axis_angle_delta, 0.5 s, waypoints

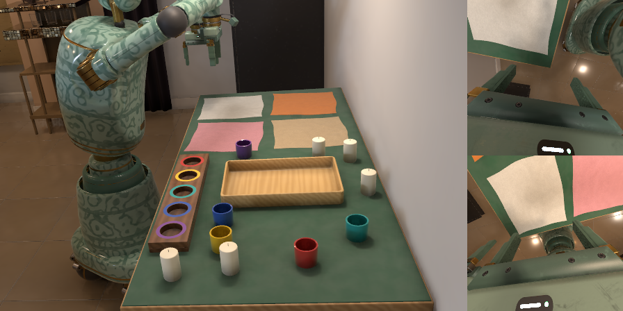R 476 17 1010, 0 0 -100, -4 -100 0, 105. L 395 181 957, -1 0 -100, -100 -2 1, 110. Base. Camera 743 -1729 1467, -12 89 -44, 99 9 -8

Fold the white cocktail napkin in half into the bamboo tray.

right position: 0.9 -1.1 -2.4; rotation: 0.00 0.01 -1.00 17.1; gripper: 9.1
left position: 2.3 -0.5 -1.4; rotation: -0.14 0.98 0.17 0.2; gripper: 9.1
base: 0.0 0.0 0.0
